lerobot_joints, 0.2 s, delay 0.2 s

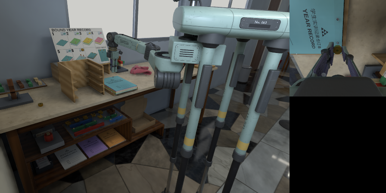R joints 83 96 -83 54 91 -98 -73, 602 -551 106, 0 0 -100, 71 -71 0, 23. Torso joints 619. Base. Camera 300 802 521, 3 -91 -42, -100 -6 6
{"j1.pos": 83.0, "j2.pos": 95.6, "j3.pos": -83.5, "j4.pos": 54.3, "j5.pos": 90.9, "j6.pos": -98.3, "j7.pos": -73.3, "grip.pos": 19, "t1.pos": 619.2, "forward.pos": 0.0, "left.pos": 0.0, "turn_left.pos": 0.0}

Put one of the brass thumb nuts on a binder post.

{"j1.pos": 83.5, "j2.pos": 92.6, "j3.pos": -84.1, "j4.pos": 55.6, "j5.pos": 88.8, "j6.pos": -96.0, "j7.pos": -72.8, "grip.pos": 10, "t1.pos": 619.3, "forward.pos": 0.0, "left.pos": 0.0, "turn_left.pos": 0.0}
